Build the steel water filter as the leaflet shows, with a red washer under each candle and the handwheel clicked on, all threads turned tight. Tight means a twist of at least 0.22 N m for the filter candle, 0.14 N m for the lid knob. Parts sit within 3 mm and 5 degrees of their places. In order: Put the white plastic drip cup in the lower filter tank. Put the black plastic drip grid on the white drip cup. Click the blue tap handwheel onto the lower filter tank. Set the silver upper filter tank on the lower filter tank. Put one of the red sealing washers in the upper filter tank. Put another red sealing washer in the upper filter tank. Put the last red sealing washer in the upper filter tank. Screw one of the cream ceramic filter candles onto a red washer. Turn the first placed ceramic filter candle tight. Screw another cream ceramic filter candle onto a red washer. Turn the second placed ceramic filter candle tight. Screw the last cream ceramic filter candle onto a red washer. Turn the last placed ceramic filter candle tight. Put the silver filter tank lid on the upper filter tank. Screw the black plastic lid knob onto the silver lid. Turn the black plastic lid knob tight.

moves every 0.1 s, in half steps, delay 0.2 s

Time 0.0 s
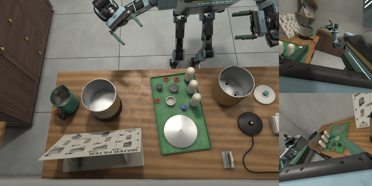C569 R478714407567526431427536442110e451768481 L599716416400509501499487599110e684777442

hold
R500496500 L500496500
R500488500e499486503 L500486500e511482503
R500474500e499474505 L501474502e518464506
R501462502e499462505 L501464502e519452508
R499454503498500501500e496456505 L498456501e516446504
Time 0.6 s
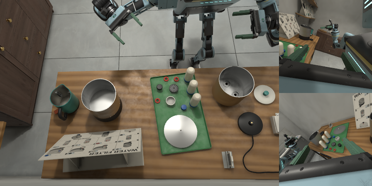C569 R478712407568526431427536442110e450767481 L599713416400509501500487599110e684775441

R498446501e492448502 L498446501497500499500e515438498
R500446500e494448501 L500446500e511442498
R501452502e498454501 L501452502e508448505
R501456502499500498500e500458504 L501456502e508450509
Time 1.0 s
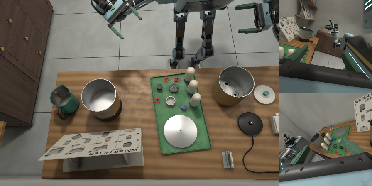C569 R478701407567526431427535442110e449757482 L599703417400509501499488599110e688763442

R500456500e500458504 L500456500e508450509
R498460501e502458503 L500458500e504452511
R498458501e502456503 L500458500e504452514
R501452502e500452504 L499454503498500501500e506446513
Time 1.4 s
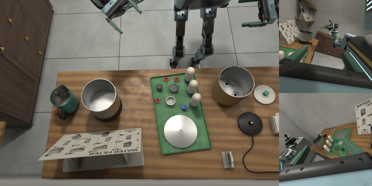C569 R478692408568525431427536442110e449747482 L599694417400509501499488599110e690752443

R501456502498500501500e501454506 L499456503e507448515
R501460502e502458508 L501460502e505450516
R498460501e502458508 L500462500e503450517
R498458501e502456508 L500460500e503448517
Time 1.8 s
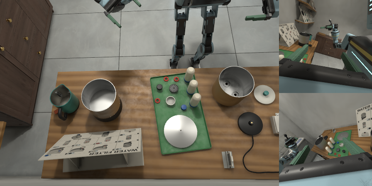C569 R478682408568525431427535441110e449737483 L599683417400509501500489599110e691741446

R500460500e502456511 L500460500e502448520
R502464499e501456513 L500462500e502446522
R500466500e501456513 L499466498e501448525
R501474497503500501500e503460517 L501476497502500499500e500452531
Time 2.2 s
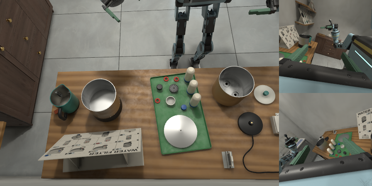C569 R478674408568525431427535441110e449727485 L599676417400509501500489599110e691730449

R501488495504500500500e501468518 L500488496504500500500e501464529
R500502493e499484514 L500500493e503482517
Re499498505 L500508493
hold
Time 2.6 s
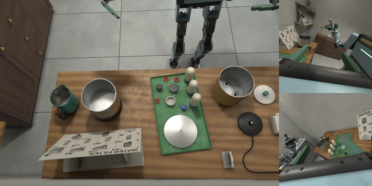C569 R478668408568526431427536442110e450718488 L599670417400509501500488599110e691720455

R499492503
R499496503500500500500
hold
B502497501
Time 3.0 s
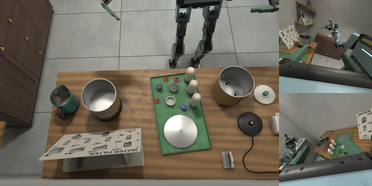C569 R478669407568526431427536442110e450718489 L599671416400509501500487599110e692720456

B504492503
B508486506
B511480508
R496500498 B515475510
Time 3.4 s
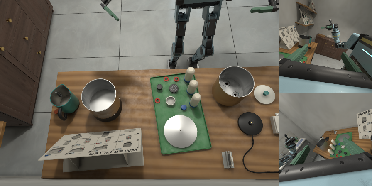C569 R477669406568527431427536442110e448718487 L599671416400509500499487599110e690720456

B517471512
B519468513
B520466514
B520465514
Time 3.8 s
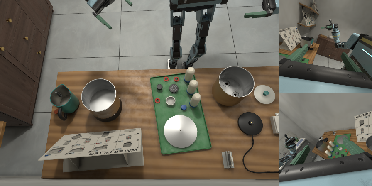C569 R469669394570527434429536440110e439718477 L590671408400509497496487599110e682719452

B520465514
B519466514
B518469513
L501500502 B517472512
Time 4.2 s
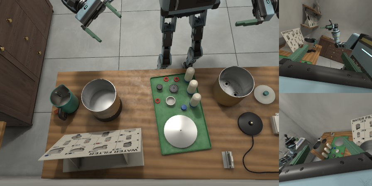C569 R459669380573526437432537437110e426718461 L579671399401509493492487599110e670720447

B514476510
B511481508
B508487506
B504492503
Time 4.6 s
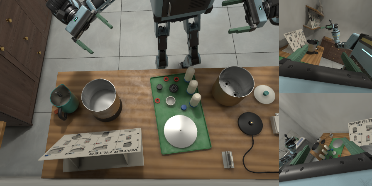C569 R452669368575527439434537434110e416718448 L572671391401509489488487598110e660720442

hold
hold
hold
hold
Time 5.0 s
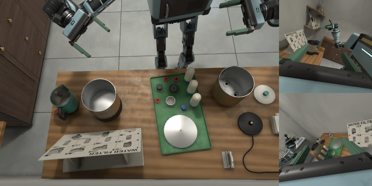C569 R451669366576526440435537434110e413718443 L570671389401509489487487598110e657720440

hold
hold
hold
hold
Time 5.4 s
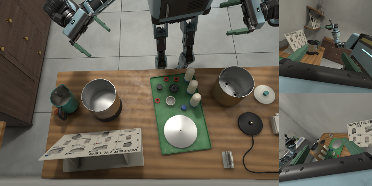C569 R451669366575526440435536434110e413718443 L570671390401509489487487598110e657720441

R516520492499496503500
R536542483501492506493
R554564474502488511500
R566578467500486512494
R574588465500484512500
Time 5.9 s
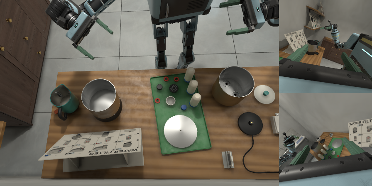C569 R455674364577528442436535432105e414719443 L570671390401509489487487598110e657720440

R577588465502484511495
R574588465502482511500 L500500500
R574590465500482512495e527520472
R575592469498482513500
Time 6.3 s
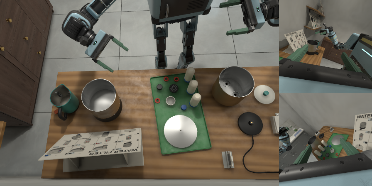C569 R470692357580536452441530425094e417723441 L570671390401509489487487598110e657720440

R576594475498482513495
R573596482497480511500
R572598487496480512495
R569602494495478515500e542530481
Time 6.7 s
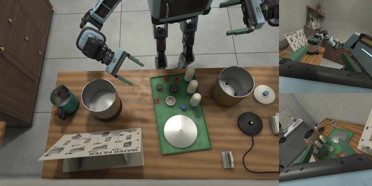C569 R486712350582543463450525417084e423727435 L570671390401509489487487598110e657719441

R567602499493478516495e544530483
R566604505493478516500e541528487
R565604507493478516496e541526487
R561606505493478516500e543522486
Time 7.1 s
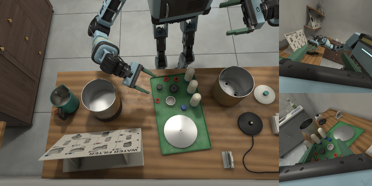C569 R501734349583550475462517409074e432733431 L570671390401509489487487598110e657719441

R554608500490478515500e546520484
R544606492489478516500e546516479
R536604486490480515500e545512478
R522582482491486512500e536508478
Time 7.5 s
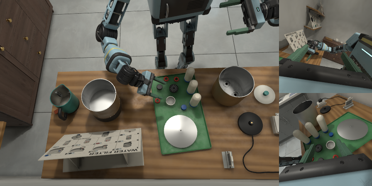C569 R515757350580559486477508403070e442739428 L570671390401509489487487598110e657719440

R510556485493492509500e526504485
R503530493497496507500
hold
R500500500
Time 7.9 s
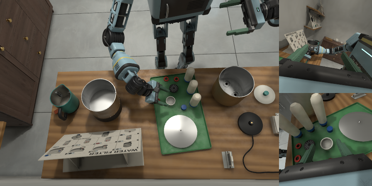C569 R520776347576565491488501401070e450741424 L570671390401509489487487598110e657720440

hold
hold
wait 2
R512514500
R521526499
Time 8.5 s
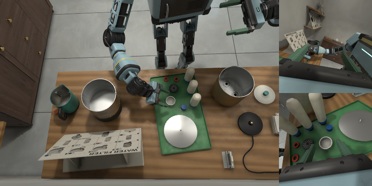C569 R520777347575566491488500401070e450740423 L570671390401509489487487598110e657720440

R522526498499500498500
R519518496
R518516499
R515514498
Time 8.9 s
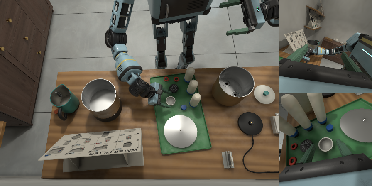C569 R523781346575565491488500401070e453741423 L570671390401509489487487598110e657720440

hold
R503502501
hold
R500500500500500500460
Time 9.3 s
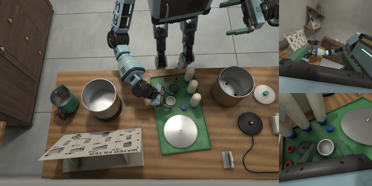C569 R526783346575565491488500401070e456742422 L570671390401509489487487598110e657720440

R500500500500500500460
R500500500500500500460
R500500500500500500490
R500500500500500500490
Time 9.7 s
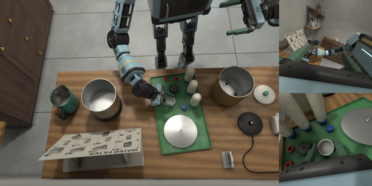C569 R526783346575565491488499401054e456742422 L570671390401509489487487598110e657720440

R500500500500500500490
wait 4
R495476503500502500500
R485454507501508502500
R456450520501520502500
R427460534501532502500
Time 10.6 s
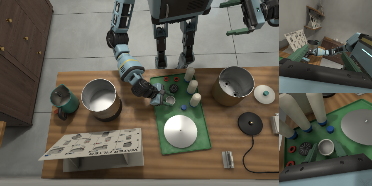C569 R525780346575565490487499401051e455742423 L570671390401509489487487598110e657720440

R401466545503542501500e416500597
R390470550503550501500e418494612
R384484551503554501500e425486620
R379498552501554502500e439482623
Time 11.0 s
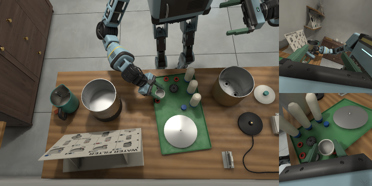C569 R509771354569567472462500408051e440741436 L570671390401509489488487598110e657720440

R377510551501554502500e460482627
R376516549501556502500e481486628
R373518549501556502500e503490625
R371522550501556502500
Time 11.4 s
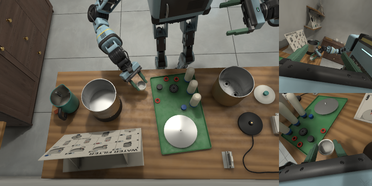C569 R483771365552568448429500430051e426738462 L570671390401509489487487598110e657720440

R370520548500556500500
R367522547498558501500
R368522544498556501500
R376522542497552499500
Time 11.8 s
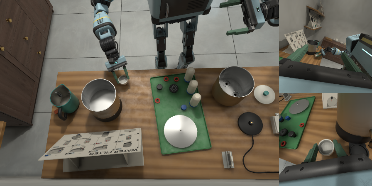C569 R456774375527568432407500464051e429736487 L570671390401509489487487598110e657719441

R400518535497542499500
R428514524497530502500
R463510513498516501500
hold
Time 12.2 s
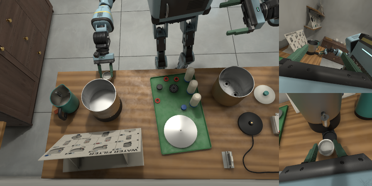C569 R433777383503566425400500496051e439737501 L570671390401509489487487598110e657719441

R498502501500502500500
hold
hold
hold
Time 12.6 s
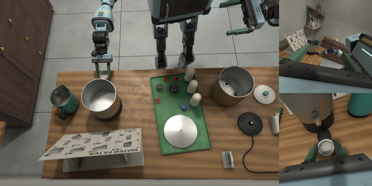C569 R430778384499565424400500501051e442738503 L570671390401509489487487598110e657719441

hold
R501500474
R504502449
R503504435
R502504438
R503510458
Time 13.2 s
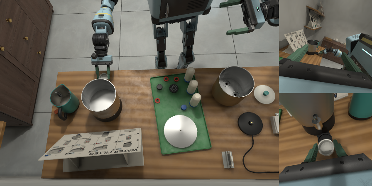C569 R430779379499565424400500501051e442741497 L570671390401509489487487598110e657719441

R502516480
R501520495e499502494
R502520499
R498514501
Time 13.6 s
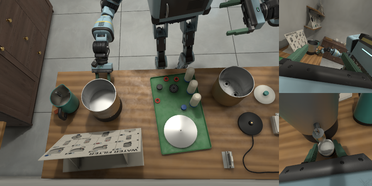C569 R431781369499565424400500501051e442745488 L570671390401509489487487598110e657719441

R499506498
hold
hold
R500500500
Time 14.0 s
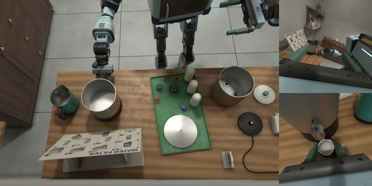C569 R431783369499565424400499501051e442745488 L570671390401509489487487598110e657719440

hold
hold
hold
R500500500500500500511
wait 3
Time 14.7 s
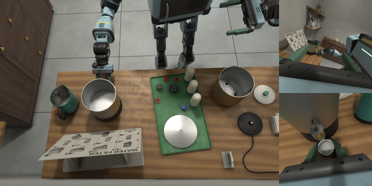C569 R431783369499565424400500501051e442745488 L570671390401509489487487598110e657720440

hold
hold
R500490523
R502480550
R503468563500498500500
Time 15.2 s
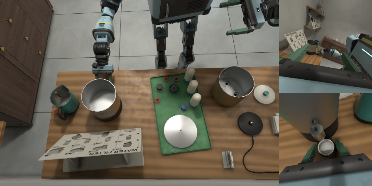C569 R431783370499565424400500501062e442745488 L570671390401509489487487598110e657720440

R512462558503496501500
R534470529508486502500
R560486494511476503500
R590496467514464503500
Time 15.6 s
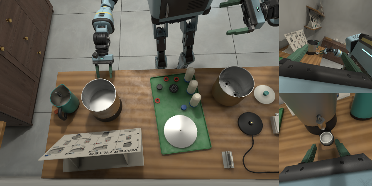C569 R433776382500567425400499499062e441740500 L570671390401509489488487598110e657720440

R613500455516454504503
R622498454515448502500
R625498460513446502500
R628496468510446501500
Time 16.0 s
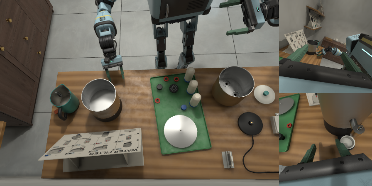C569 R450775376515573434403498475065e434739490 L570671390401509489487487598110e657720440

R629492474509446499500
R630490480506444499500
R632490486503444498500
R632496490502444496500
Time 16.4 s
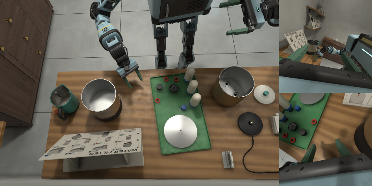C569 R481774369540579453423500436065e428740468 L570671390401509489487487598110e657720440

R630504492500446496500e551520413
R626514492497448495500e562522425
R616520495494450494500e563520434
R590520497494460494500
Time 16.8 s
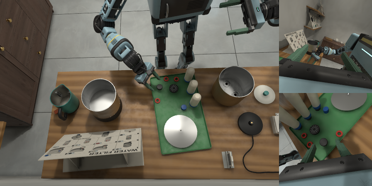C569 R508774367556578474455502411065e435742448 L570671390401509489487487598110e657719440

R563518500495474496500
R532506499496486498500
hold
R500500500
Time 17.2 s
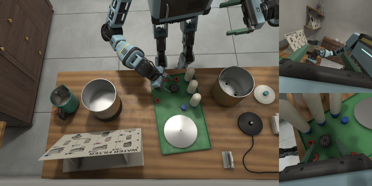C569 R526778366564576486479500402065e446745437 L570671390401509489487487598110e657720440

hold
hold
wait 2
R511512498500502500500
R520524495
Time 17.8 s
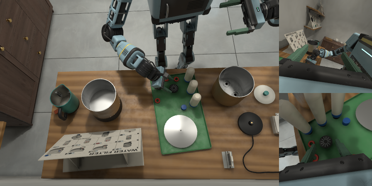C569 R526778366564576487480500402065e447745436 L570671390401509489487487598110e657720440

R523526495
R519520496
R514516496
R512514497
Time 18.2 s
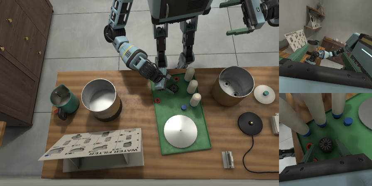C569 R529782366564575487479500402065e450747436 L570671390401509489487487598110e657720440

hold
R503504501
R500500500
R500500500500500500460
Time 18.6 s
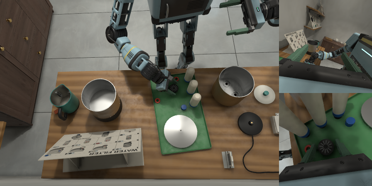C569 R532785365564576486479500402065e452747435 L570671390401509489487487598110e657720440

R500500500500500500460
R500500500500500500460
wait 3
R500500500500500500460
R500500500500500500490
R500500500500500500490
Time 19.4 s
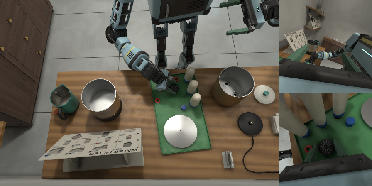C569 R532785365564575486479500402051e452748435 L570671390401509489487487598110e657720440

R500500500500500500490
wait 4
R494476501500502500500
R483452503500504500500
R451444508500510500500
R419452516503518501500e441484538
R392468523504528502500e430482563
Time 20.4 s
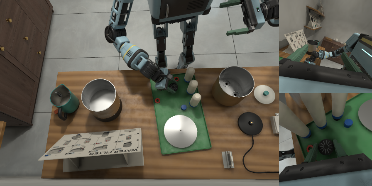C569 R530780365564576485478500402050e450747435 L570671390401509489487487598110e657720440

R379486528503536505500
R374498531503542505500
R372500532502544503500
R371502531501544502500e449466605
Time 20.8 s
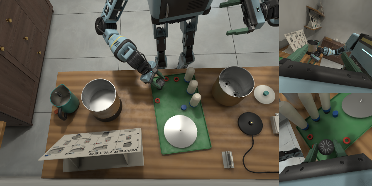C569 R512773369560577476463501407050e435742448 L570671390401509489487487598110e657720441

R371504531500544500500e466468607
R369506527498546501500e481472605
R367508524498548501500e497478600
R366510518500550500500
